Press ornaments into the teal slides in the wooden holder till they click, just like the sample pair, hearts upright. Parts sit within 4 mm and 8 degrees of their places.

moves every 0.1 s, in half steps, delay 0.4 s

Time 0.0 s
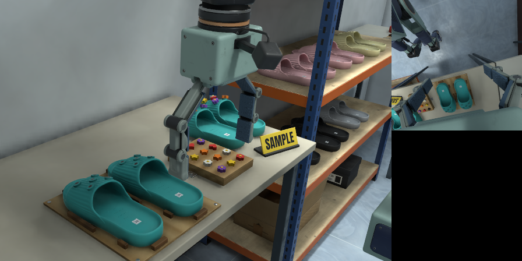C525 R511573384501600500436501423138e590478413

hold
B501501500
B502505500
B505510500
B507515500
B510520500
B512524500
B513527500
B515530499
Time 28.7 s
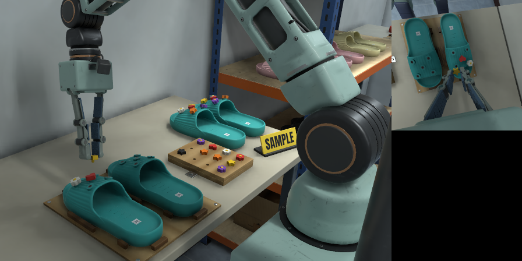C525 R452609451509594466439478424020e509501429

R501524492
R503530490
R503528490
hold
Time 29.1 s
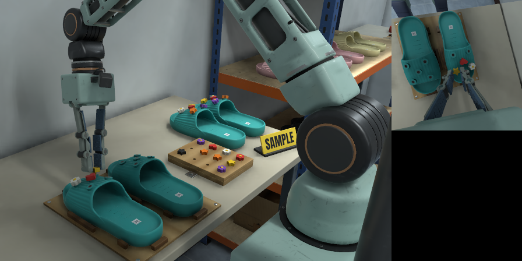C525 R453614449508594466438478425020e508501429

hold
R500512497
R500498503
R500494503
hold
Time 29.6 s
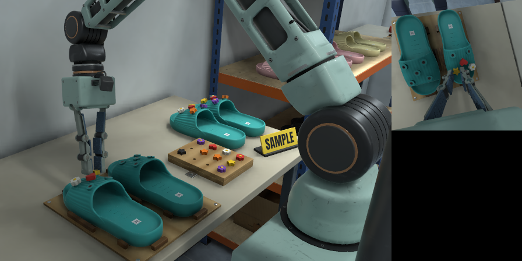C525 R453615449508594466438478425020e508501429

hold
hold
hold
hold
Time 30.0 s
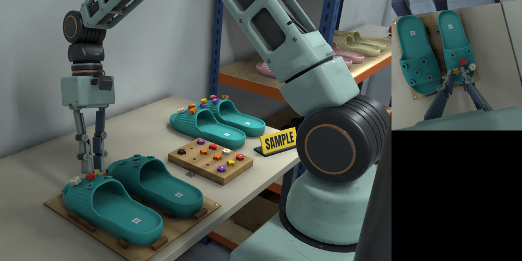C525 R453615449508594466438478424020e508501429

R500502500
R502504499
hold
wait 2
R500500500499500498510
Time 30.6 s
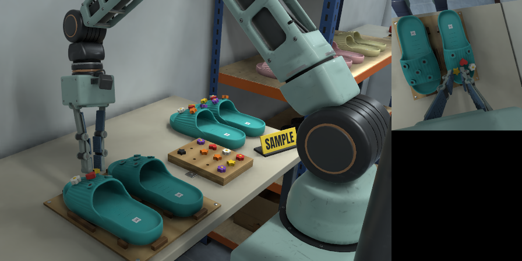C525 R453614449508594466438478424020e508501429

R500500500499500498506
hold
hold
R500494503
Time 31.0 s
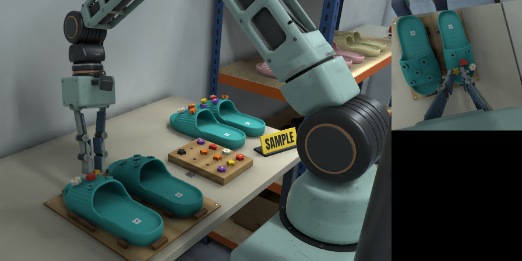C525 R453615449508594466438478424020e508501429

R498480507
R508468517501500502500
R526462528506504501500
R550466540510506503500
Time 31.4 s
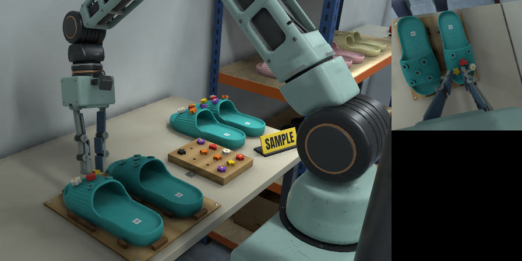C525 R453615449509594466438478425026e508502430

R575476549511508502500
R591486554513510500500
R597494552513510500500
R598502549513508500500
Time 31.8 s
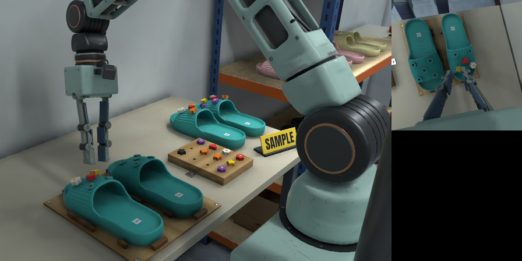C525 R455609452508594468437479425026e511499429

R596506550513508500500
R598510549514510499500
R596512547516510501500
R596516547514508502500
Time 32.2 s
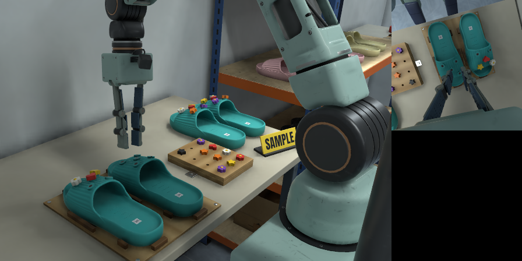C525 R474605463504597476432485428026e522490426

R598520546513508500500
R594526544513510500500
R585532539513508500500
R573536533512508499500
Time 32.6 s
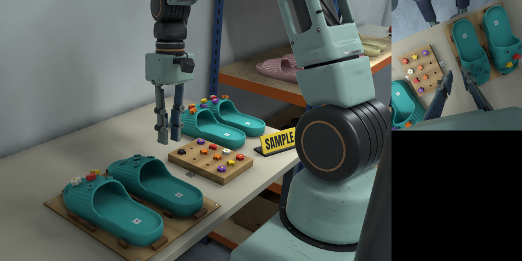C525 R495607474502599486428492431026e532486424

R548536524509506498500
R528530514507504500500
hold
R502502499
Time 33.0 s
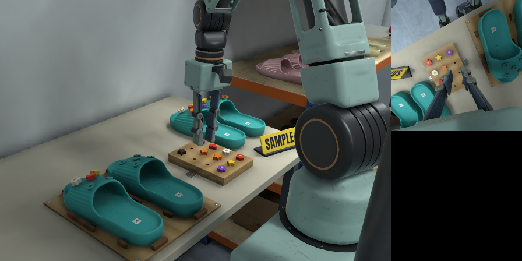C525 R515613484500600495423497436026e538484425

hold
hold
R498514501
R498526501
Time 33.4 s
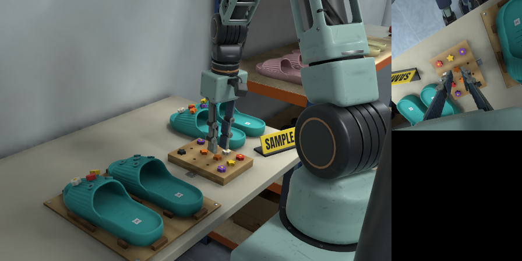C525 R522619487499600500421500438026e539485428

R500528500
R502522499
R500512500
hold
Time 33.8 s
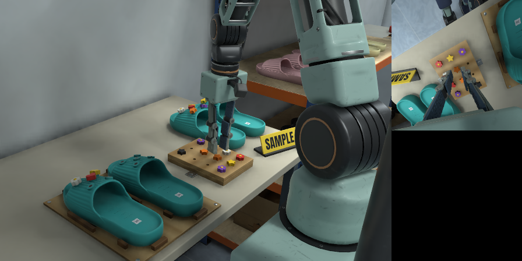C525 R522620487500600500421500438026e539486428

R500500500
R500500500
R500500500500500500474
hold
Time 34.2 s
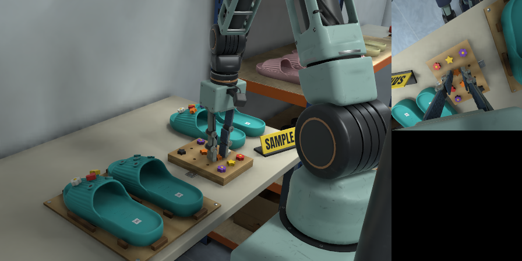C525 R522625487500600500421500438026e537488431

hold
hold
hold
hold
R500498500
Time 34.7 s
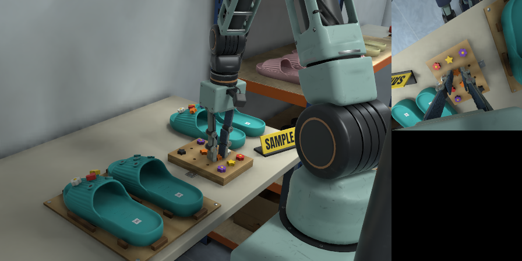C525 R522625487500600500421500438021e537488431

R500486500
R498472497
R483458488499498496500
R465450474501496492500
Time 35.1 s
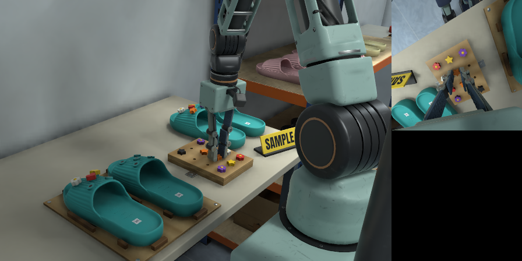C525 R522625487500600500421500438020e537488431

R442450456502496489500
R428454444502496489500
R417460440500494487500
R416466439500494487500
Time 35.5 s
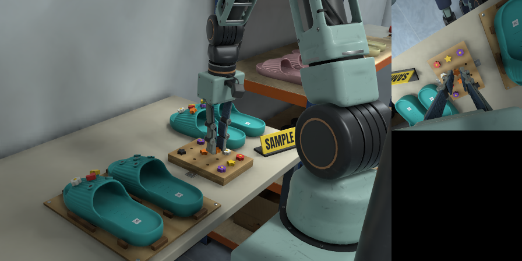C525 R519617485502600500422501437020e538485427

R416470436502494489500
R413472435502494489500
R415476434500496487500
R413480435499496488500
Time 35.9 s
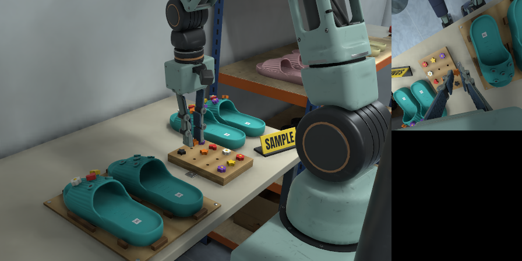C525 R504608473511599502425510434020e534482416

R413480435500494490500
R415482434502494489500
R415486434502494489500
R412490434502494489500
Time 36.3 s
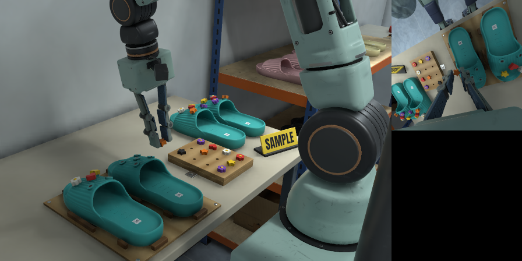C525 R485602459520598504429518432020e527482410

R414496433502494489500
R420504435502494489500
R435518444500496490500
R453532455500496493500
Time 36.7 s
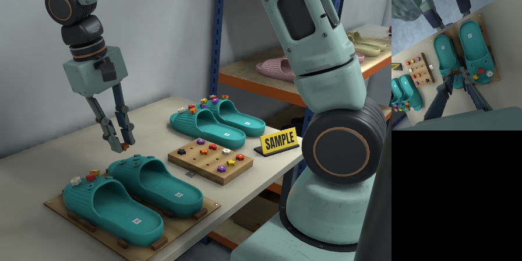C525 R466598445529596507434525429020e517486407

R477528477500498497500
R496514495
hold
R501502502
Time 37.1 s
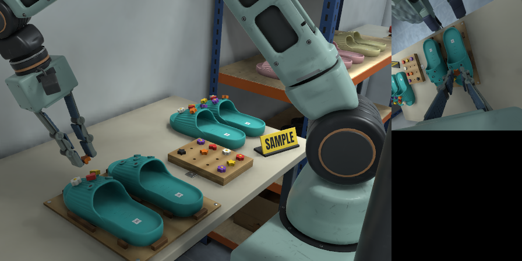C525 R450600431537593509439531427020e502495404

hold
hold
R512514499
R522530499
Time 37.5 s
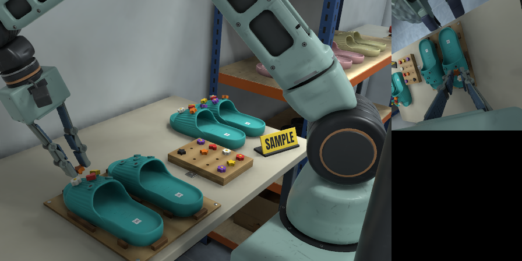C525 R449603429537592510440532427020e499497403

R520532503
R512524503
R507518502
R507518502
R510522503
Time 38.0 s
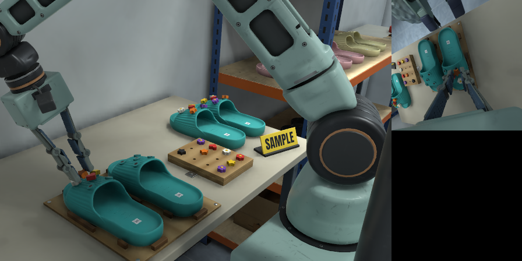C525 R451607429537592510440532427020e499497403

R511528502
R510526503
hold
hold
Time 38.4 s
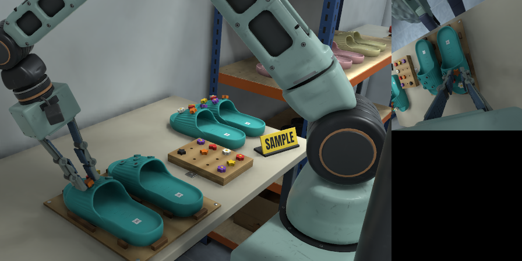C525 R453611430537592510440532427020e499498404

R504510502
R498498501
R497496500
hold
